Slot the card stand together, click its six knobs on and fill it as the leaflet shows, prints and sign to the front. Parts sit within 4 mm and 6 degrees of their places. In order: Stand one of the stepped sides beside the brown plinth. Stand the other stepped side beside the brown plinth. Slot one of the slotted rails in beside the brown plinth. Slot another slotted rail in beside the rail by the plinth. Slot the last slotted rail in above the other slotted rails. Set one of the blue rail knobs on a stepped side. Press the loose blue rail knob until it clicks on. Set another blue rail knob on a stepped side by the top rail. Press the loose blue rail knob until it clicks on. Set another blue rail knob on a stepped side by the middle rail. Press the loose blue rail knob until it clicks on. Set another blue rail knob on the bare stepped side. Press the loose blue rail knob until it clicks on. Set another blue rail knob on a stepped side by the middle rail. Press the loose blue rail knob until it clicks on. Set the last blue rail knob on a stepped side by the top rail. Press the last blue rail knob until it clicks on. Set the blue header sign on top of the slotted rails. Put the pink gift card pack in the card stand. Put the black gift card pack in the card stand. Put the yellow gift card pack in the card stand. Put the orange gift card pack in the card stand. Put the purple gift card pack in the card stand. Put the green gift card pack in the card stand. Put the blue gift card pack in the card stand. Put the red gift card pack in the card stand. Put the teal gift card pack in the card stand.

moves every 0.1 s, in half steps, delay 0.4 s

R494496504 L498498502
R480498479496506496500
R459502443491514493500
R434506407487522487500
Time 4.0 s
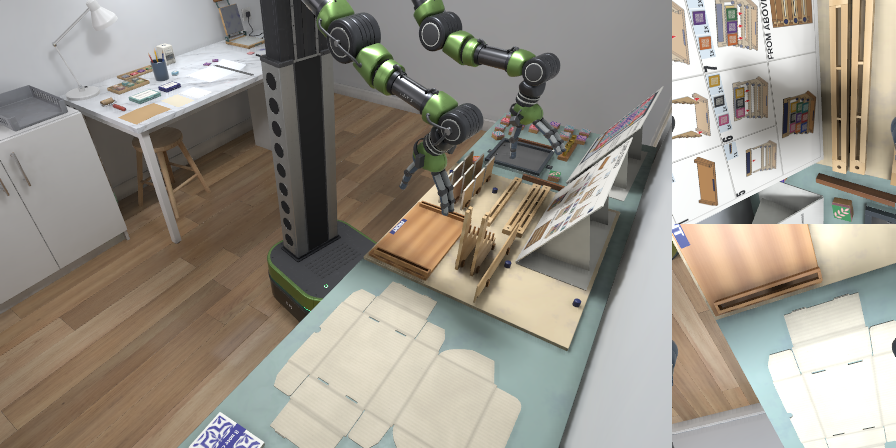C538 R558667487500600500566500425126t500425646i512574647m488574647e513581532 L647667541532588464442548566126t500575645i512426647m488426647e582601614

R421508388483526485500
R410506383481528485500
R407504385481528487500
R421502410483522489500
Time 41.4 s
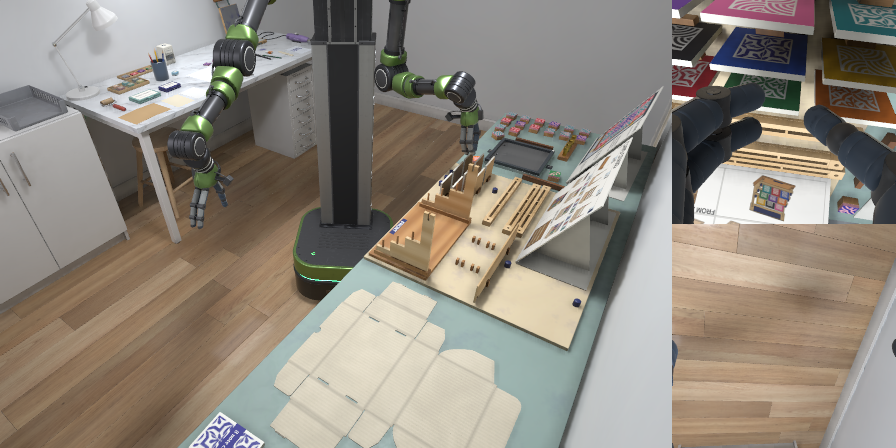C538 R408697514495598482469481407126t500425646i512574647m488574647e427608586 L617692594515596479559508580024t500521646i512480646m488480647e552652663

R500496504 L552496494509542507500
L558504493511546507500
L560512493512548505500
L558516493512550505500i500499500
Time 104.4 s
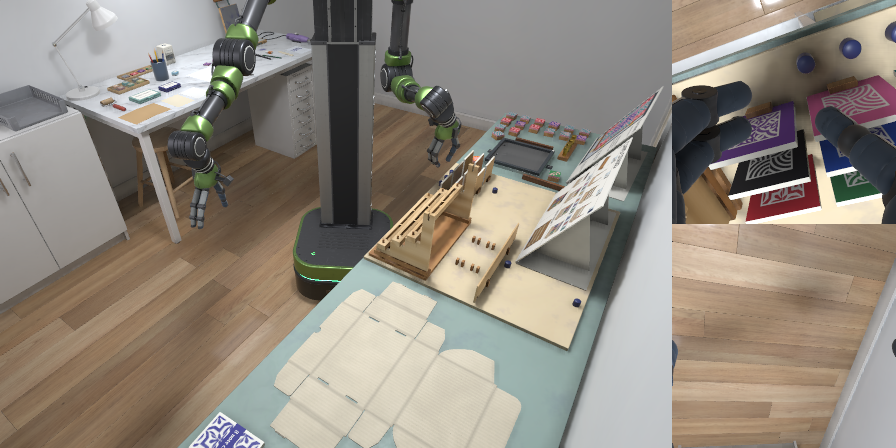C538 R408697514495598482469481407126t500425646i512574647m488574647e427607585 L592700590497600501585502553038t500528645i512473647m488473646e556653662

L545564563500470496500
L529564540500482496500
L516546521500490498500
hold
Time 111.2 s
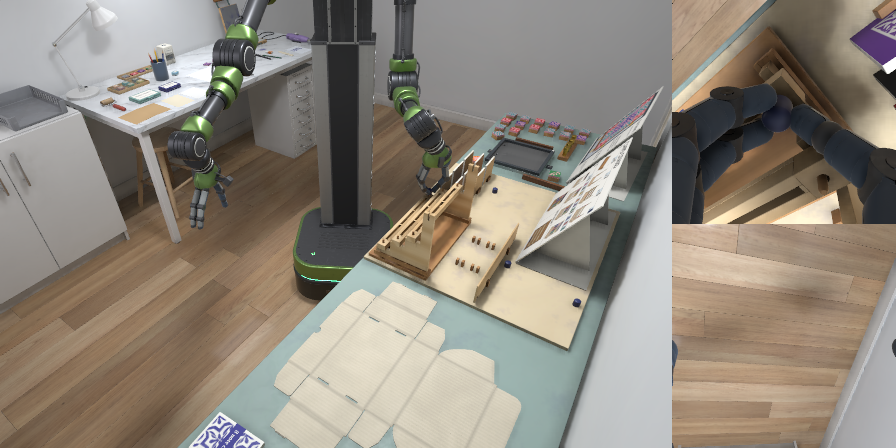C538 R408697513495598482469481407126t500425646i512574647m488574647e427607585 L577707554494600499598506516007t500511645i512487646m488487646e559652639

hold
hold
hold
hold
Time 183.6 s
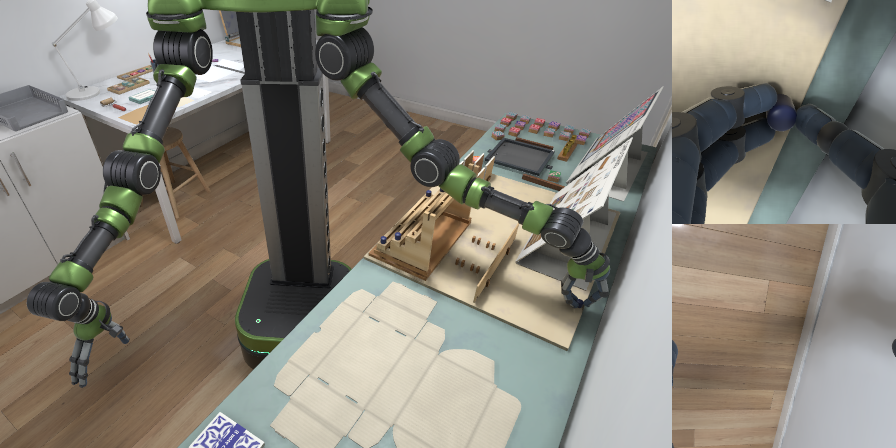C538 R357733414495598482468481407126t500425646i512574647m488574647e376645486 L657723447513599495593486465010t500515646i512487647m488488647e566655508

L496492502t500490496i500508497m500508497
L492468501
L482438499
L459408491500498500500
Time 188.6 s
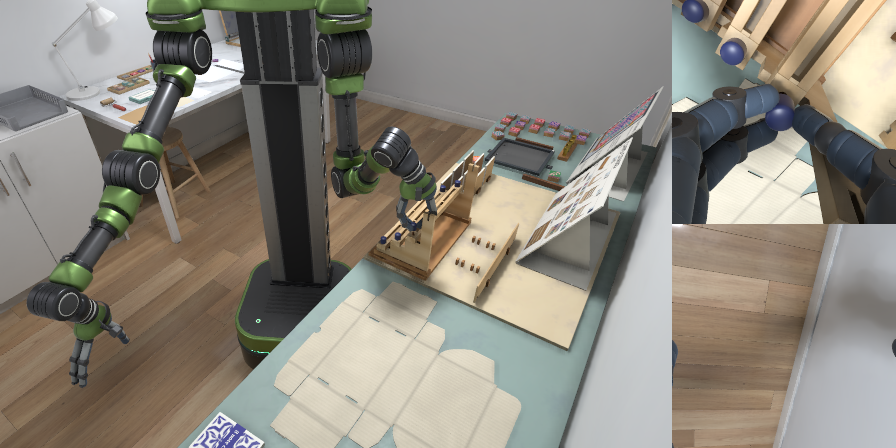C538 R356734414495598482468481407126t500425646i512574647m488574647e376644486 L552686483501600500600499491007t500513645i512488646m488490646e511689544

L500504500
L500508500
L500510500
L502510500
hold
L502506500
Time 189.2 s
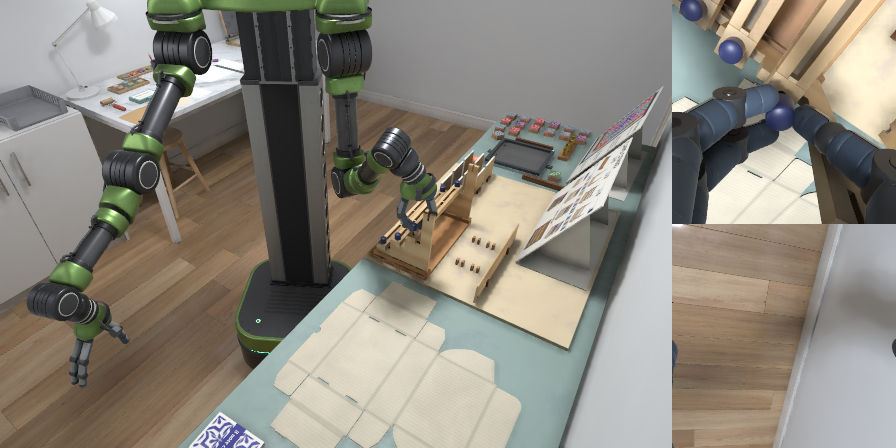C538 R356734414495598482468481407126t500425646i512574647m488574647e376644486 L553687483501600500600499491007t500513645i512488646m488490646e511689544

hold
L502504500
L498502502
L496504506
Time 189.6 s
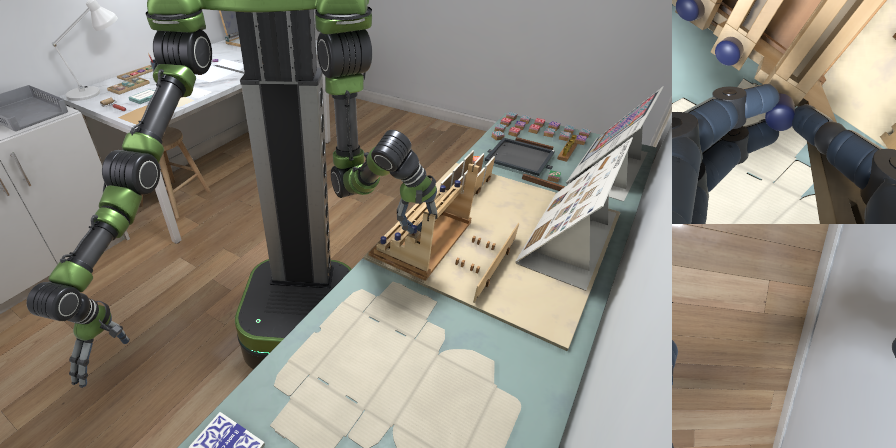C538 R356734414495598482468481407126t500425646i512574647m488574647e376644486 L553688482501600500600499491007t500513645i512488646m488490646e511689545

L496506504
L500510504
Lm500506498
L502504502
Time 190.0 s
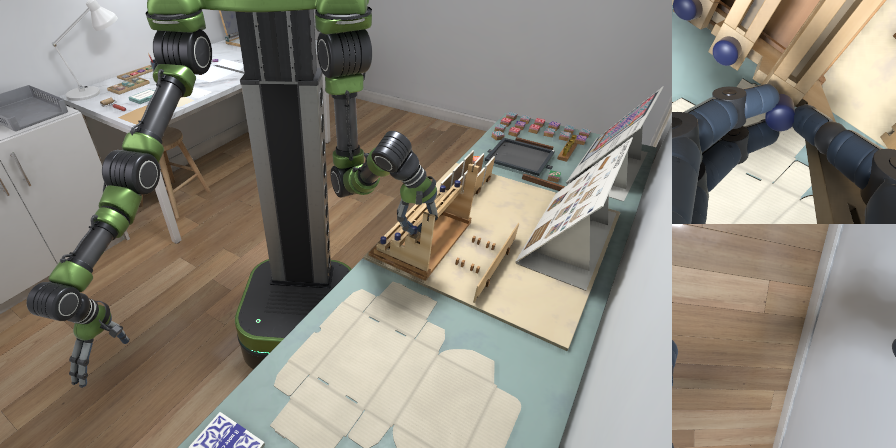C538 R356734414495598482468481407126t500425646i512574647m488574647e376644486 L553689482501600500600499491006t500513645i512488646m488490646e511689545

hold
hold
Lt500496499i500504499m500503499
Lt500501500i500501500m500501500
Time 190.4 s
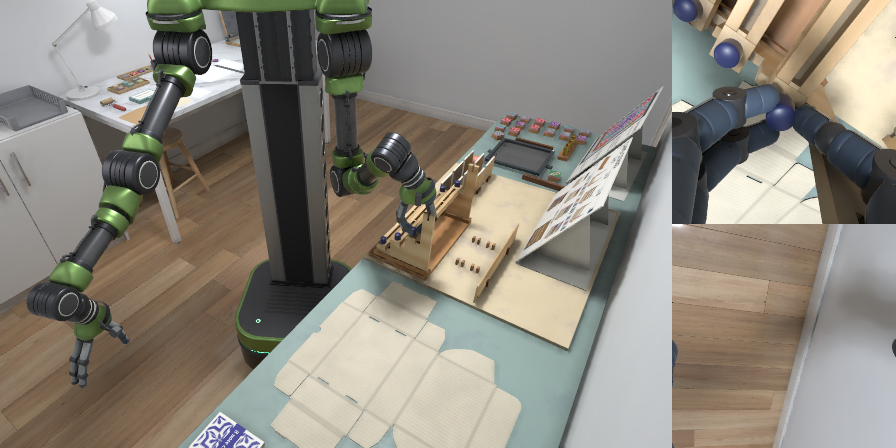C538 R356734414495598482468481407126t500425646i512574647m488574647e376644486 L553690482501600500600499491007t500513645i512489646m488490646e510690546

Lt500502500i500499500m500499500
Lt500503500i500497500m500497500
Lt500503500i500496500m500496500
Lt500507500i500492500m500491500
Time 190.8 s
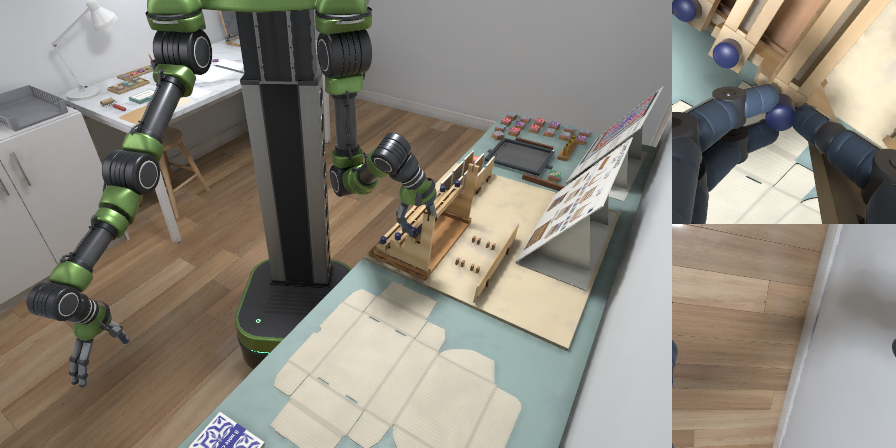C538 R356734414495598482468481407126t500425646i512574647m488574647e376644486 L553690482501600500600499491007t500513645i512488647m488490646e510690546

Lt500508500m500491500
Lt500506500m500494500
Lt500502500i500498500
hold
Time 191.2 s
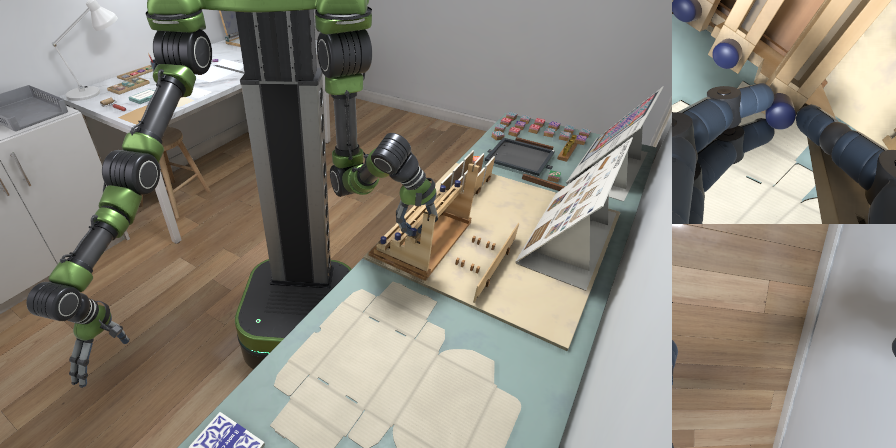C538 R356734414495598482468481407126t500425646i512574647m488574647e376644486 L553690482501600500600499491014t500517645i512485647m488487646e510690546

L500494502
L500486502
L492478503
L478476504
L466480507
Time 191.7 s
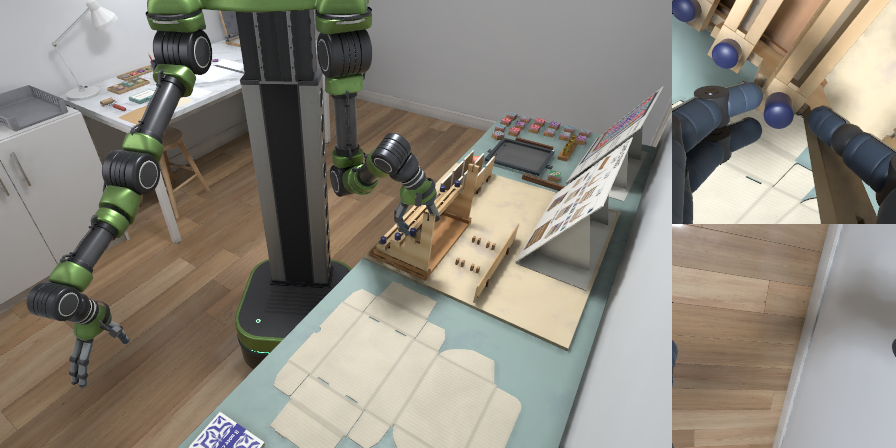C538 R356734414495598482468481407126t500425646i512574647m488574647e376644486 L553690482501600500600499491027t500523645i512479647m488480646e510690546

L464488507
L472500506
L484510503
L494518502
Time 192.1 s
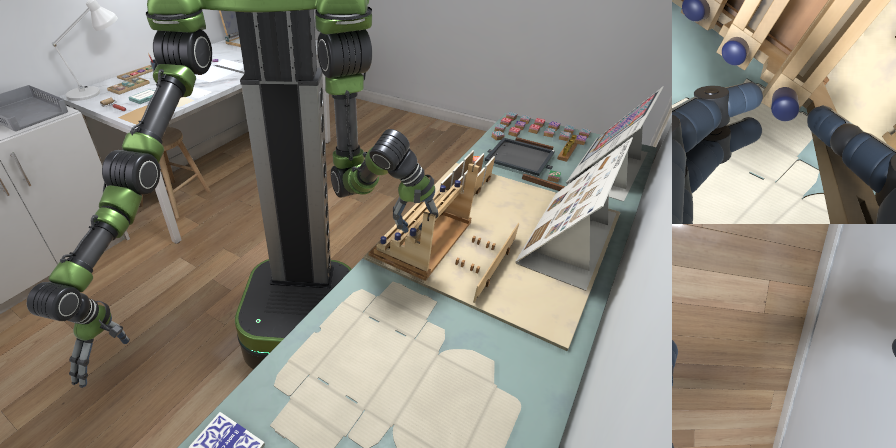C538 R356734414495598482468481407126t500425646i512574647m488574647e376644486 L551687483501600500600499491027t500523645i512479647m488480646e511689545

L502524502
L502526502500500502500
L502524502t500500501
hold
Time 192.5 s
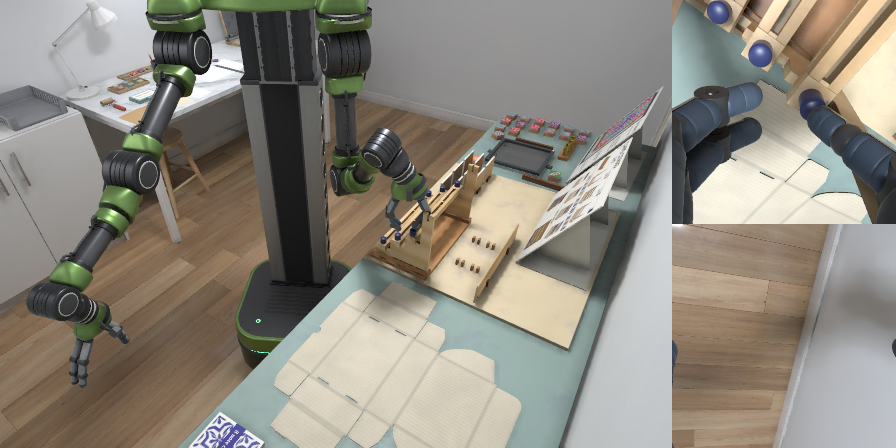C538 R356734414495598482468481407126t500425646i512574647m488574647e376644486 L547687483502600500600498491027t500523645i512479647m488480646e510690546

L500516502t500499501
hold
Lt500499502
hold
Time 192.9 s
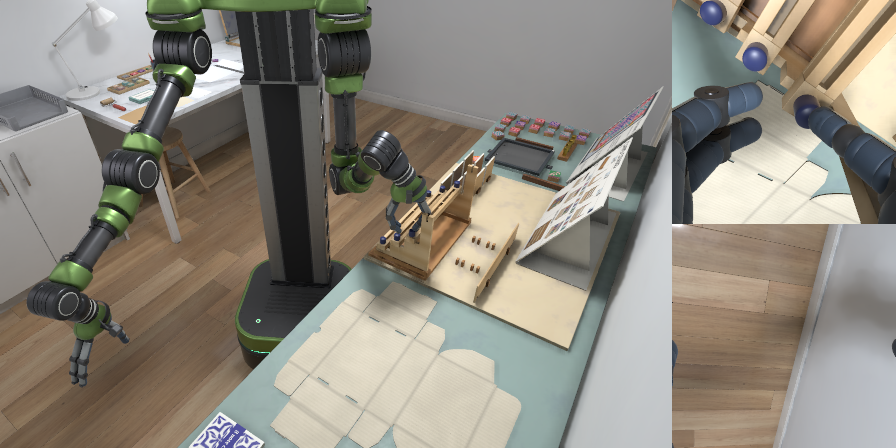C538 R356734414495598482468481407126t500425646i512574647m488574647e376644486 L547689483503600499600497491027t500524645i512479647m488480646e509690548

L498508502
L498498502
L496492502
L492492501
L492496501
L494502500
L496510502t500498499
